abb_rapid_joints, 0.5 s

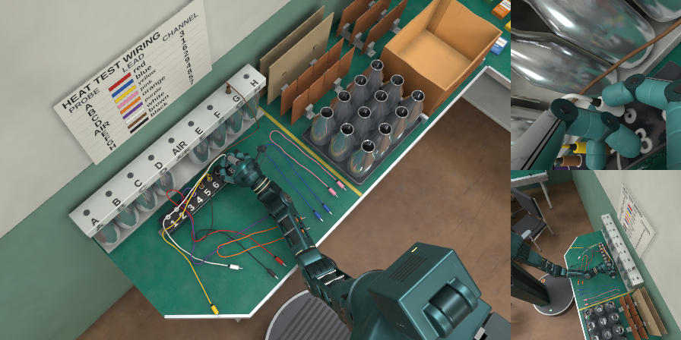R joints 26 18 66 139 -37 40, 676 -183 84, 95 -6 -31, -31 -5 -95, 21, tips 0 29 104, 13 8 135, -10 6 135. Torso joints 588. Base. Camera 190 252 1505, 24 -30 -92, -77 -64 1
MoveAbsJ [26.0,17.9,66.4,139.1,-37.1,40.4], vmax, fine, tool0;
g_MoveTo 21.0;
Set_thumb [0.0,29.0,103.9];
Set_index [13.5,7.8,134.9];
Set_middle [-10.2,5.9,134.7];
Set_torso [588.5];
Set_base [0.0,0.0,0.0];

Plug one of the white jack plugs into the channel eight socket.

MoveAbsJ [29.9,21.6,60.9,129.3,-47.6,51.5], vmax, fine, tool0;
g_MoveTo 5.5;
Set_thumb [0.0,29.0,104.6];
Set_index [3.6,2.0,128.5];
Set_middle [-2.6,1.6,128.3];
